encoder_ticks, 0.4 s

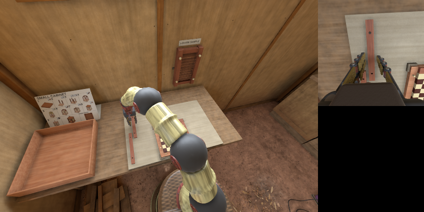R joints -27 39 31 67 0 43 23, 639 307 68, 0 -1 -100, 8 -100 1, 38. Torso joints 303. Base. Camera 56 183 969, 62 -12 -77, -18 -98 0
1744,2489,2405,2812,2045,2533,2305,38,303,0,0,2048

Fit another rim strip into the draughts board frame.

1744,2493,2407,2811,2047,2527,2302,38,303,0,0,2048
